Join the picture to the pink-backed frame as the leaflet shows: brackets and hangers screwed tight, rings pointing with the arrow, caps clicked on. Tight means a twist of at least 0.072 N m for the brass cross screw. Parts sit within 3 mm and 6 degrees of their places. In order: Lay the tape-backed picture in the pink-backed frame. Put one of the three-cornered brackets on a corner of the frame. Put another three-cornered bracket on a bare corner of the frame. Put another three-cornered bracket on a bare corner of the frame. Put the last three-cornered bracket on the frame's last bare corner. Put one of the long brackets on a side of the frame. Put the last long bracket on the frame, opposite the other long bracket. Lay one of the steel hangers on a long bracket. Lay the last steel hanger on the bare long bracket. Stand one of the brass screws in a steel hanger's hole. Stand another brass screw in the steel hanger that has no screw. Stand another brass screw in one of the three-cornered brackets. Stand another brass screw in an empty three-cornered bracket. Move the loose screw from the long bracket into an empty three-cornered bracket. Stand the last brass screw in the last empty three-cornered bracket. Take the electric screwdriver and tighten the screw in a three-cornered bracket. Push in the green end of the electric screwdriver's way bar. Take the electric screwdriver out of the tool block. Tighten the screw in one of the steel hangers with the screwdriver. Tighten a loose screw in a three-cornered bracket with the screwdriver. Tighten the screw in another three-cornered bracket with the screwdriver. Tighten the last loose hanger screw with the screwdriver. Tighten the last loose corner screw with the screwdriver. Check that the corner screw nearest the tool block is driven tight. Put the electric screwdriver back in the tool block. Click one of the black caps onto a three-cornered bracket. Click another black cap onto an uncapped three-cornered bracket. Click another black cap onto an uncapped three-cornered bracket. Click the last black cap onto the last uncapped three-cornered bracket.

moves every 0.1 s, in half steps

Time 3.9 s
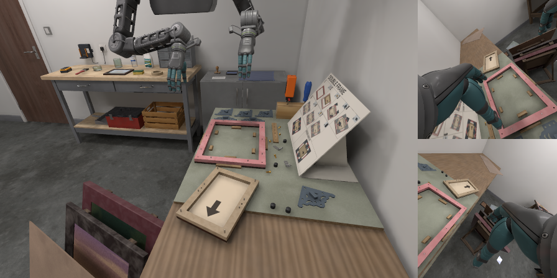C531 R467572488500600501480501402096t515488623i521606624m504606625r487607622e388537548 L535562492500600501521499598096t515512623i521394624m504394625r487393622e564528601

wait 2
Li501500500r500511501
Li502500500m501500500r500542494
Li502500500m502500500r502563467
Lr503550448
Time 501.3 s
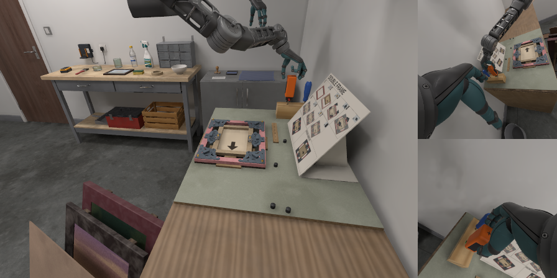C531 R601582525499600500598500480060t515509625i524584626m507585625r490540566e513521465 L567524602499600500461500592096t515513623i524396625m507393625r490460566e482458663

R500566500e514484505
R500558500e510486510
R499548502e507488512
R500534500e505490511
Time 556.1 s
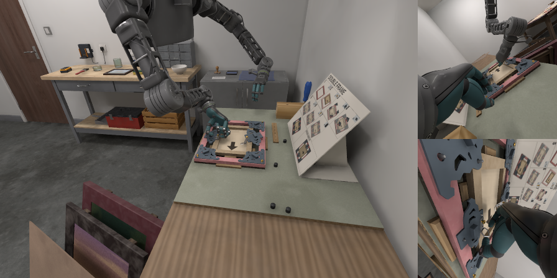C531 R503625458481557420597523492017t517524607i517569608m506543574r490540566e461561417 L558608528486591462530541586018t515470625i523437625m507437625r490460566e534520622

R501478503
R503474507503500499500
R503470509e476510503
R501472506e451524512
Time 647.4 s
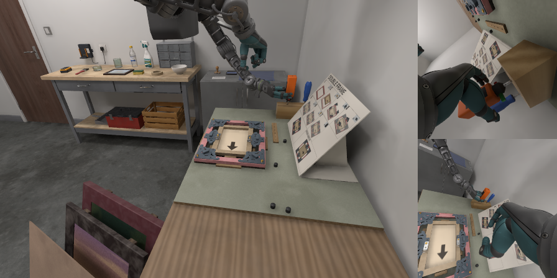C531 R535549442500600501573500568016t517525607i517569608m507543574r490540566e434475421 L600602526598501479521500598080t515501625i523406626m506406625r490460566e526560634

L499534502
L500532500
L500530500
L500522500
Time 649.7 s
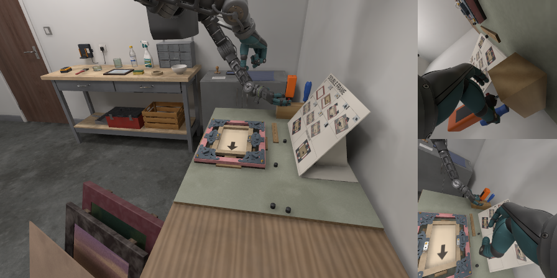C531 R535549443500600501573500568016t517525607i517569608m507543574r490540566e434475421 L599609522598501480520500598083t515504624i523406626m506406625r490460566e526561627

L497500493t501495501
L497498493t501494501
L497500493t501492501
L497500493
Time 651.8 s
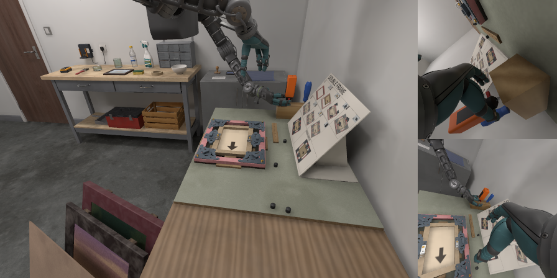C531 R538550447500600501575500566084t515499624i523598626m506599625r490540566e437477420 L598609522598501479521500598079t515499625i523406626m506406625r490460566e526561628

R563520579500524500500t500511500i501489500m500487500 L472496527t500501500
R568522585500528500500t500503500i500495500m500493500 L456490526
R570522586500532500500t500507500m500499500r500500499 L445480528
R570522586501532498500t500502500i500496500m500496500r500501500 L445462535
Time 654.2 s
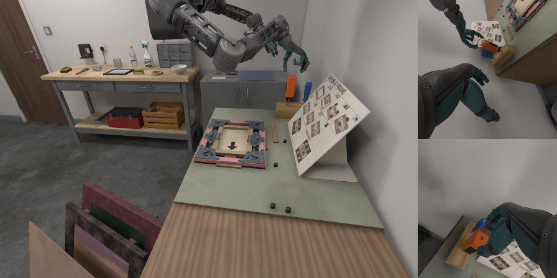C531 R602571524499600500598501478060t515510624i524584626m506585625r490541566e517539463 L594564612546588510479500598080t514500625i523406626m506406625r490460566e511497695

L482458587490486539500
L477458584489486538500
L468458580487486537500
L456460572488486535500
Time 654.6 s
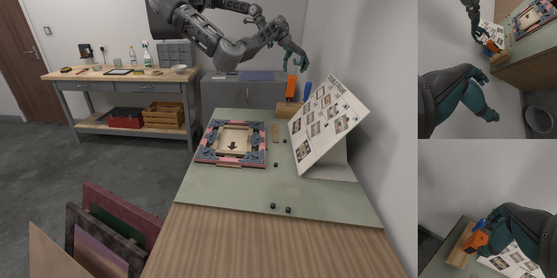C531 R602571524499600500598501478060t515510624i524584626m506585625r490541566e517539463 L588555629520598506469500595080t514500625i523406626m506406625r490460566e501488698

L447464561488486533500
L441472540489488527500
L447482522492492519500e454482503
L466492508
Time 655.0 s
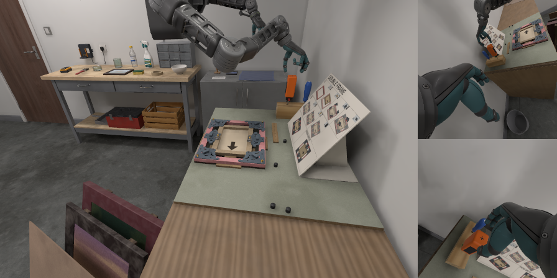C531 R602571525499600500598501478060t515510624i524584626m506585625r490541566e517539463 L576549638502600500461501592080t514500625i523406626m506406625r490460566e490483699

hold
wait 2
L500500500
hold
hold
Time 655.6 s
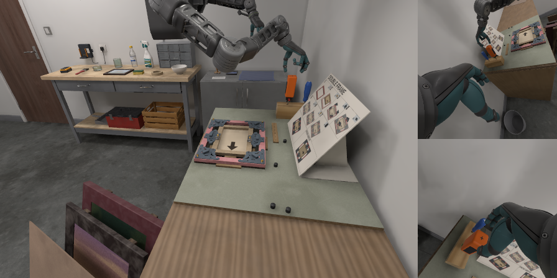C531 R602571524499600500598501478060t515510624i524584626m506585625r490541566e517539463 L575549638501600499461501592080t514500625i523406626m506406625r490460566e489482699

R499514502
R499532502
R497550501
R499558502498498499500
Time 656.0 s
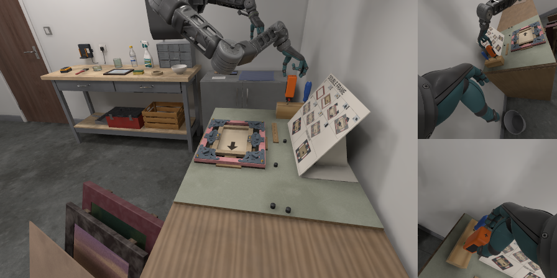C531 R601579525499600500598501478060t515510624i524584626m506585625r490541566e515541463 L575549638501600499461501592080t514500625i523406626m506406625r490460566e489482699

R499564502
R500566500
R500560500
R500550500e493510503
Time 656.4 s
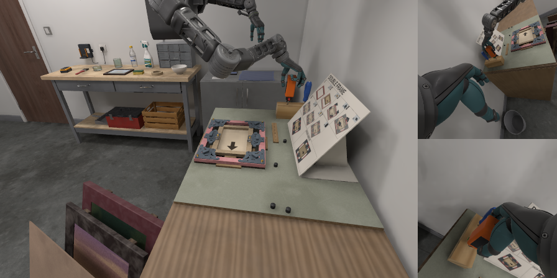C531 R601591525499600500598501479060t515510624i524584626m506585625r490541566e512545465 L575549638501600499461501592080t514500625i523406626m506406625r490460566e489482699

R500536500
R501522498
R500512500
hold
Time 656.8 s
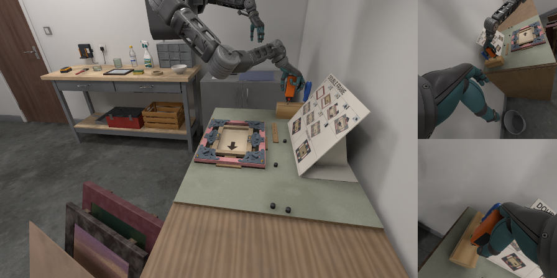C531 R601596525500600500598500479060t515510624i524584626m506585625r490541566e512546465 L575549638501600499461501592080t514500625i523406626m506406625r490460566e489482699

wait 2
Rt500505500i500496500m500495500
hold
Ri500495500m500495500
Rt500504500i500495500m500495500
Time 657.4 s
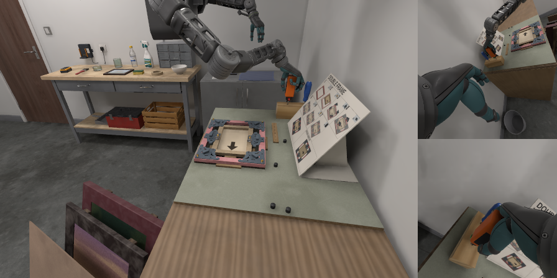C531 R601596525500600500598500479051t515514624i524580626m506580625r490541566e512546465 L575549638501600499461501592080t514500625i523406626m506406625r490460566e489482699

Rt500504500i500495500m500495500
Rt500504500i500495500m500495500
Rt500504500i500495500m500495500
Rt500504500i500494500m500495500
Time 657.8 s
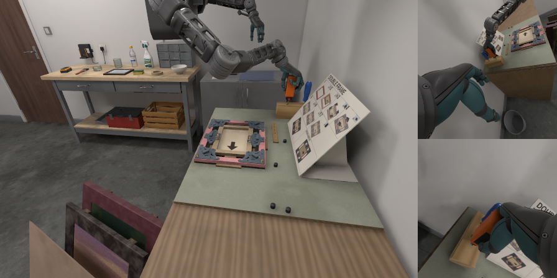C531 R601596525500600500598500479041t515518625i524574626m506574625r490541566e512546465 L575549638501600499461501592080t514500625i523406626m506406625r490460566e489482699

Rt500499500i500494500m500495500
Rt500507499i500496499m500497499r500500499
Rt501521496i499491498m500492497r500500497
Rt503533490i498486496m500487495
Rt503534489i498484495m499485494r500500497
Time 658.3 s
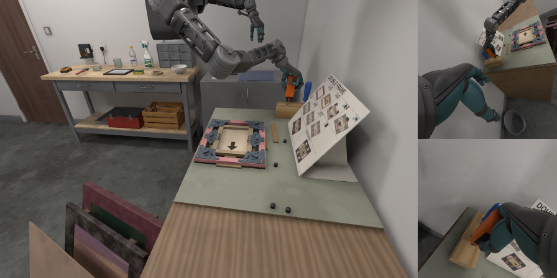C531 R601596525500600500598500479036t515520624i524572626m506572625r490541564e512546465 L575549638501600499461501592080t514500625i523406626m506406625r490460566e489482699

Rt503534489i498481495m499482494r500500497
Rr500500497
Rr500500497
Rt503534488r500500497
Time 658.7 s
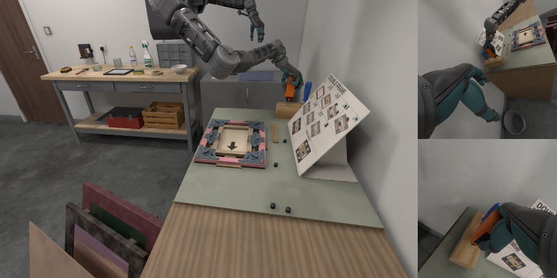C531 R601596525500600500598500479036t515521624i524572626m506571625r490541560e512546465 L575549638501600499461501592080t514500625i523406626m506406625r490460566e489482699

R500492500
R500478500r500501497
R500460500
R502448501
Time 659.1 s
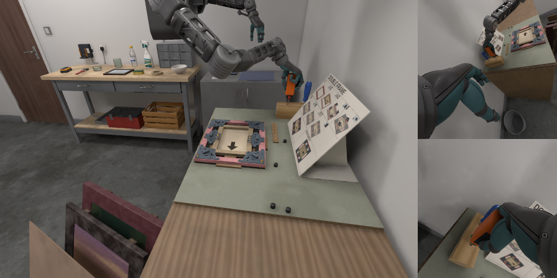C531 R601592525500600499598500479036t515521624i524572626m506572625r490542557e512545465 L575549638501600499461501592080t514500625i523406626m506406625r490460566e489482699

R502440501502500501500r500501499
R502438501
R501442498
R500454500e512482493
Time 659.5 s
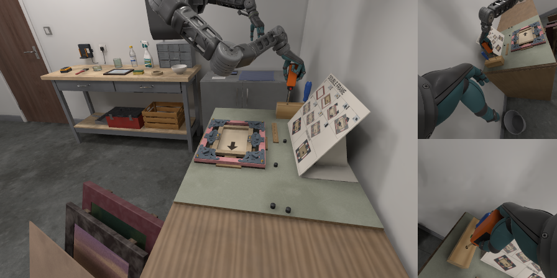C531 R601580525499600500598501479036t515521624i524572626m506572625r490543556e514542464 L575549638501600499461501592080t514500625i523406626m506406625r490460566e489482699

R500468500
hold
R500494500
hold
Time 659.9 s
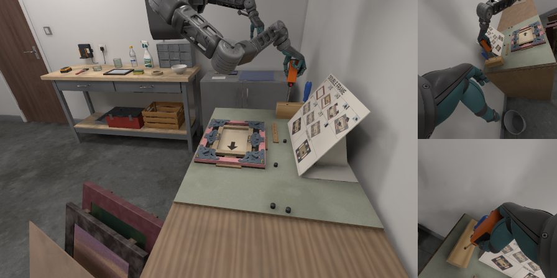C531 R601576525499600500598501479036t515521624i524572626m506572625r490543556e516540463 L575549638501600499461501592080t514500625i523406626m506406625r490460566e489482699

hold
hold
R500486500
R501474498
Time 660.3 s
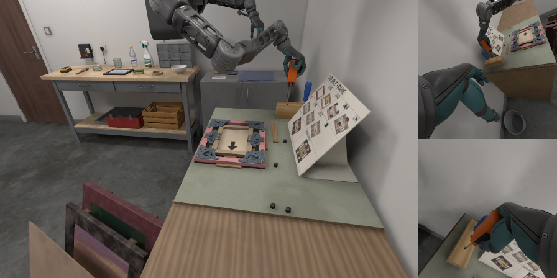C531 R601576525499600500598501479036t515521624i524572626m506572625r490543556e516540463 L575549638501600499461501592080t514500625i523406626m506406625r490460566e489482699

R503462499
R501462498
R500472500
hold
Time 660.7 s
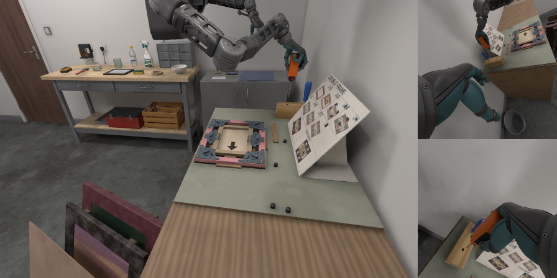C531 R601569525499600500598501479036t515521624i524572626m506572625r490543556e517538463 L575549638501600499461501592080t514500625i523406626m506406625r490460566e489482699

hold
hold
hold
B500496500
B500487499
